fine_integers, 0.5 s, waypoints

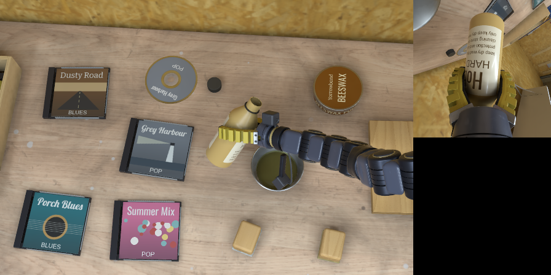R 164 553 136, 33 81 -48, -55 58 60, 55. Camera -281 489 1310, 33 10 -94, 10 -99 -7
16363,55326,13625,-4870,22460,11252,5472

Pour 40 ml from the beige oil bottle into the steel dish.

24275,55593,14749,-8384,20925,8885,4260
